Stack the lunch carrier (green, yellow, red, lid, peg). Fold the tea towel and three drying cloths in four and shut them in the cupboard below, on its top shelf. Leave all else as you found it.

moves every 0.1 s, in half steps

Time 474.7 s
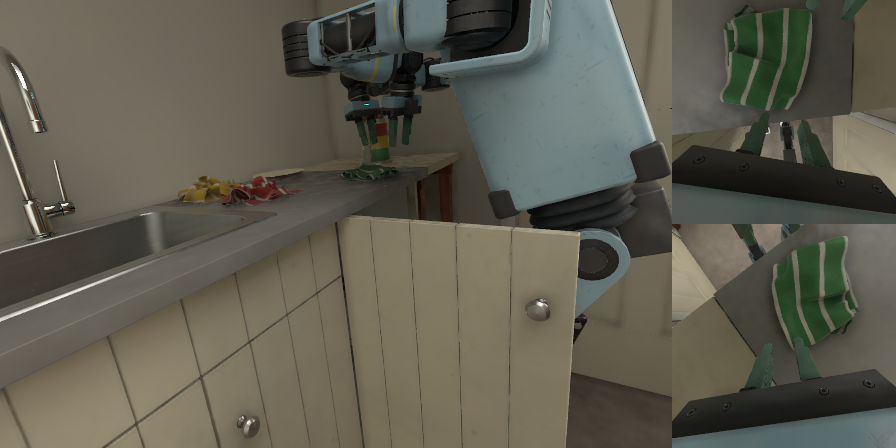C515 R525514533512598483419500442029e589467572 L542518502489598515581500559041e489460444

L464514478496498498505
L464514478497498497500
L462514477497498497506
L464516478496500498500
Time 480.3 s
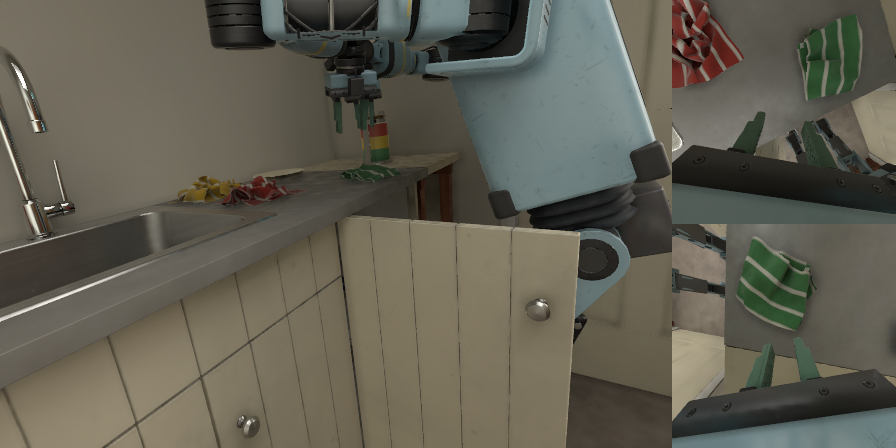C515 R523501533499599490402501522029e592459573 L509502470493597525596500527052e470455394

R498490499502530501500 L472472473504514502500
R498492499502532501504 L472474473504514500500
R499494497501532503500e506490502 L469476476504514500500
R501496494498532504504 L466476477504514500497e506494446
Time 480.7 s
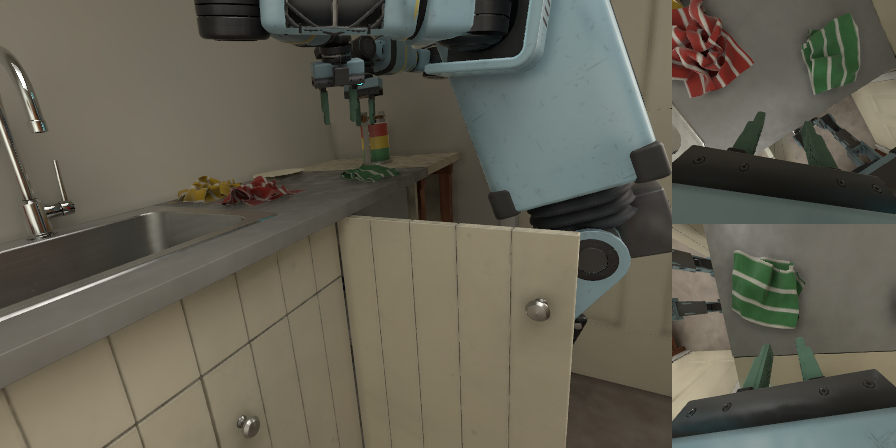C515 R523500533495600492410499544036e593458573 L502497465496596529599499517052e470455382

R501498492497530503500 L466476479504514500497
R499498491498530506505 L467476481506516501500
R499502491498532506500 L465480481504516500500
R501502492497530503500 L467480481504514500500
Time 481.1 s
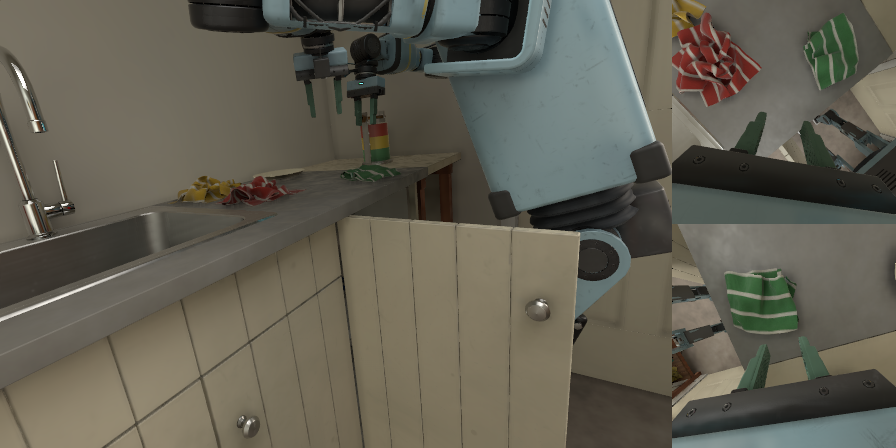C515 R523499531490599491422497562042e595457574 L496492461499595533600498506049e472455371

R500500496497518501500 L481486490
R501500498499506502500 L494496498
hold
hold
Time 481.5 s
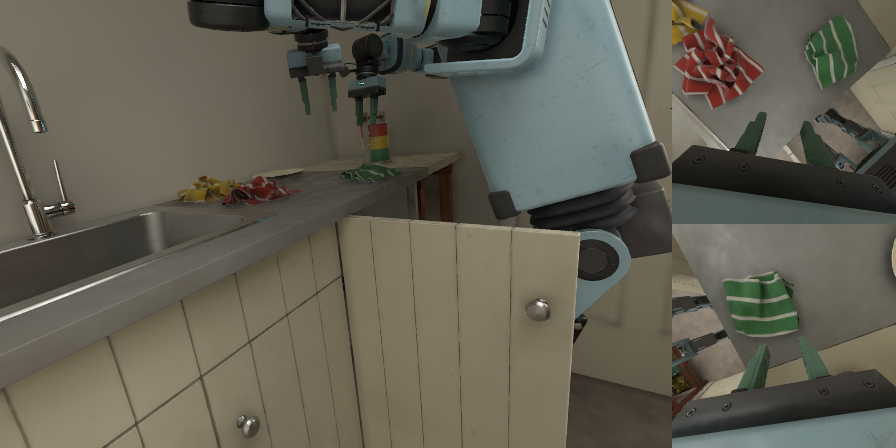C515 R523499530488599491427497568042e595458574 L493490459501594534600498503049e472455368

R500500496499512502504 L484490491502506501500
R501500494497526503509 L470480483504514500497
R501500492496532505500 L466478479507516499500
R499500491498532506504 L465478481506514501500
